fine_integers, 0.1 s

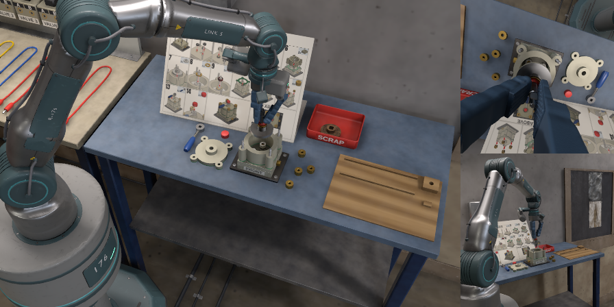R 474 369 176, -1 0 -100, -100 1 1, 10. Base. Camera 730 -508 1055, -24 62 -75, 94 35 -1
47432,36928,17621,22027,-22296,-138,1017,0,0,0

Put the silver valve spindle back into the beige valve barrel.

47338,36920,17579,22058,-22308,-104,0,-2,3,-4
